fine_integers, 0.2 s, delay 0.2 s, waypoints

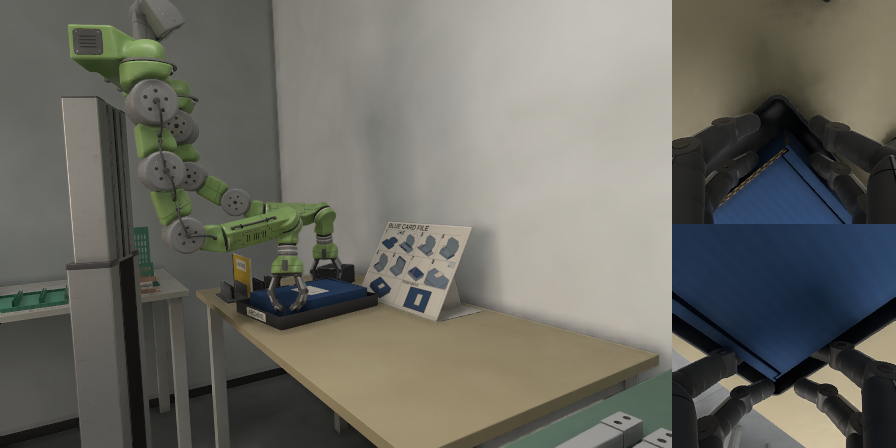R 404 -102 57, -5 -20 -98, 97 -24 0, 44, tips 17 -35 147, 18 25 146, -18 16 144, -18 -16 144. L 570 237 60, 5 20 -98, 97 -24 0, 39, tips 18 27 147, 18 -27 147, -18 -29 147, -18 30 147. Base. Camera 347 -1398 388, 16 98 -7, 99 -16 -4
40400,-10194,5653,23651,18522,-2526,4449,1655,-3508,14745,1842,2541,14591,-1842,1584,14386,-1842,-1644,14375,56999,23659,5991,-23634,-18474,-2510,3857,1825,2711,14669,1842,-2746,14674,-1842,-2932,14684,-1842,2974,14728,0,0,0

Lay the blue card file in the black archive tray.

40421,-10509,5412,23816,18394,-2331,2645,1857,-2001,14451,1842,1594,14329,-1842,1609,14393,-1842,-1608,14374,57030,23837,5551,-23835,-18422,-2322,3900,1826,2764,14618,1842,-2722,14648,-1842,79,13585,-1842,-916,13100,23,-57,-1
